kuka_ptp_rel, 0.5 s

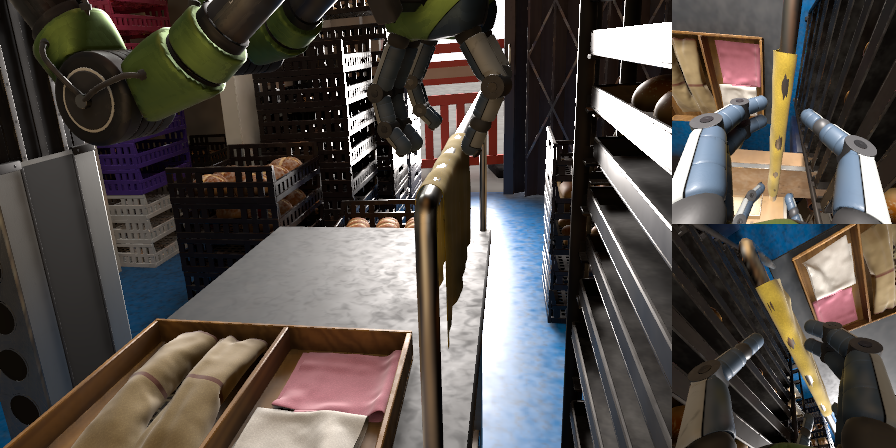R joints 4 28 98 -10 -87 -168, 657 -282 390, 0 0 -100, -95 32 0, 45, tips 0 -32 146, 12 30 147, -12 30 147. L joints -33 41 75 -21 -81 -150, 658 -107 390, 0 0 -100, 100 1 0, 37, tips 0 28 145, 12 -26 147, -12 -26 146. Torso joints 836. Base. Camera 719 -800 470, -29 91 -29, 96 28 -8

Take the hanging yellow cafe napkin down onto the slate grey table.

R: PTP_REL {A1 0.07, A2 -1.61, A3 -0.08, A4 0.03, A5 1.67, A6 0.22}
R: GRIP(44.6)
L: PTP_REL {A1 -0.18, A2 -1.35, A3 -0.06, A4 -0.18, A5 1.26, A6 0.67}
